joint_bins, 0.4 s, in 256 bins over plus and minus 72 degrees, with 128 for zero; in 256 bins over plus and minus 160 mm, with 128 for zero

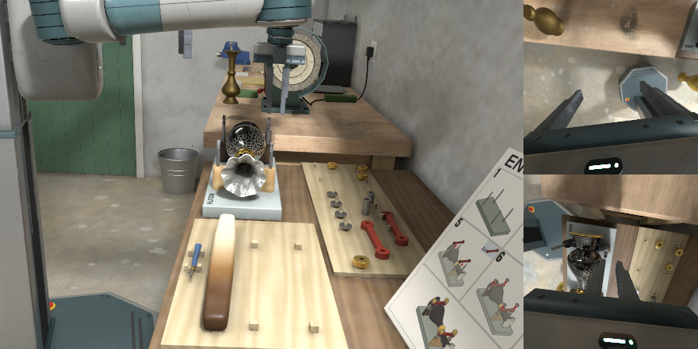R joints 98 29 -94 107 -84 88 2, 564 -96 982, 0 0 -100, 97 -25 0, 23. L joints 106 70 -80 138 112 -102 71, 380 333 1078, 0 0 -100, 0 -100 0, 128. Torso joints 687. Base. Camera 180 -1302 1237, 27 91 -33, 96 -26 5

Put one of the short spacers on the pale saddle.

124 138 127 115 124 127 106 80 128 128 128 128 128 128 128 255 128 128 128 128
